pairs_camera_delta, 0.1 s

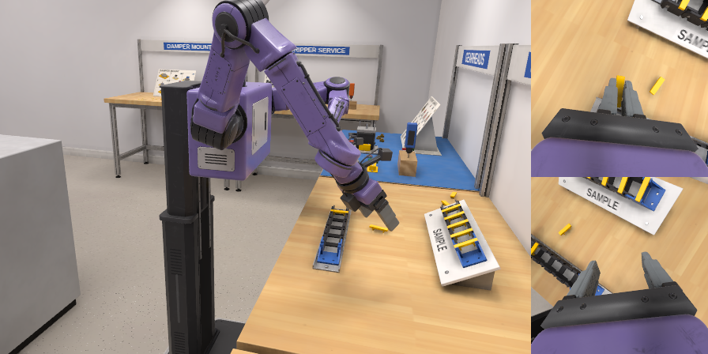R 265 92 980, 55 65 51, 45 28 -85, 75. L 309 40 1362, 62 75 23, -1 30 -95, 14. Base. Camera 537, 2 -95 -30

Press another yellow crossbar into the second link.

R: position x=+0 y=+0 z=+0 | L: position x=-49 y=+22 z=-52 rotation rx=-0.6 ry=+7.0 rz=+2.4 grip=-14 | base forward=+0 left=+0 turn_left=+0.0
